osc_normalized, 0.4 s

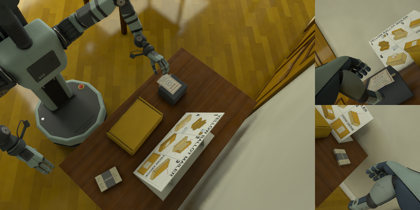R 476 -276 205, 14 1 -99, 99 9 14, 69, tips 13 -1 105, 18 80 105, 3 80 105, -10 80 102. L 509 402 104, 68 -26 -69, -73 -12 -67, 52, tips 13 -6 105, 18 -71 105, 3 -71 105, -10 -72 102. Base. Camera 870 -144 1184, -21 34 -92, 75 66 7

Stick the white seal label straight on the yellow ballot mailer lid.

[-0.002, 0.002, 0.001, 0.000, 0.000, 0.000, -0.71, 0.000, 0.000, 0.000, 0.000, 0.000, 0.000, 0.000, 0.000, 0.000, 0.000, 0.000, 0.000, 0.116, 0.002, -0.136, -0.174, -0.052, 0.001, 0.02, 0.000, -0.027, 0.000, 0.000, 0.037, 0.000, 0.000, 0.037, 0.000, -0.003, 0.037, 0.000, 0.000, 0.000, 0.000]
